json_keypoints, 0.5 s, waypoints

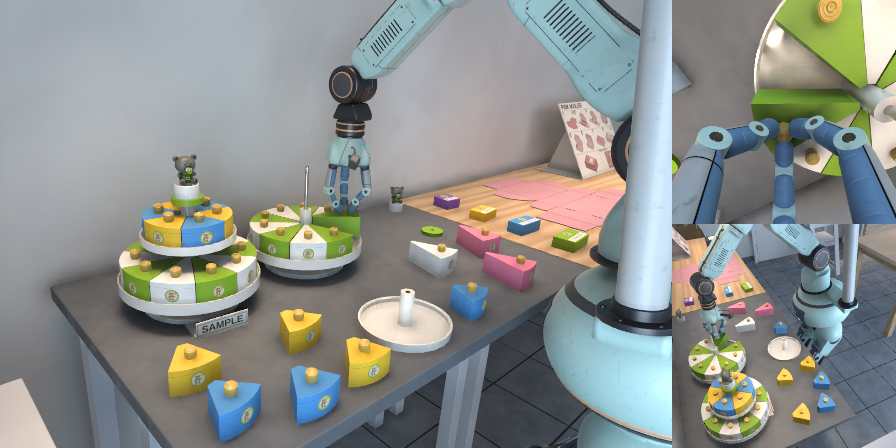R 510 91 121, 0 1 -100, 92 39 0, 11, tips 0 -14 146, 12 7 145, -12 7 146. Base. Camera -232 819 455, 68 -65 -34, -67 -74 5
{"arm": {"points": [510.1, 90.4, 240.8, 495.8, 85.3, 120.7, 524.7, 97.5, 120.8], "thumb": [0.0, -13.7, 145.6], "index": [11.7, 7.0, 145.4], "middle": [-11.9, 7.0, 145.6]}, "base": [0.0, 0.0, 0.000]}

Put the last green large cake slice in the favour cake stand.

{"arm": {"points": [510.6, 91.1, 226.3, 495.6, 85.6, 106.2, 526.4, 98.6, 106.4], "thumb": [0.0, -15.9, 145.8], "index": [13.8, 8.1, 145.5], "middle": [-14.0, 8.5, 145.7]}, "base": [-0.1, 0.2, 0.000]}
